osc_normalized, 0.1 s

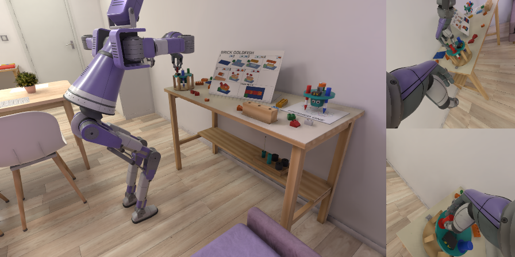R 524 170 907, -2 0 -100, 96 29 -2, 11, tips 16 32 124, 24 58 125, 6 58 125, -10 43 56. L 392 383 924, 1 0 -100, -75 66 0, 39, tips 15 -20 124, 24 -74 125, 7 -74 125, -10 -40 66. Base. Camera -316 -1212 1168, 51 75 -43, 81 -59 -6

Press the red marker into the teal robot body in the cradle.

[0.000, 0.000, -0.022, 0.000, 0.000, 0.000, 1.00, 0.000, 0.000, 0.000, 0.000, 0.000, 0.000, 0.000, 0.000, 0.000, 0.000, 0.000, 0.000, 0.000, 0.000, 0.000, 0.000, 0.000, 0.000, 0.18, 0.000, 0.000, 0.000, 0.000, 0.000, 0.000, 0.000, 0.000, 0.000, 0.000, 0.000, 0.000, 0.000, 0.000, 0.000]
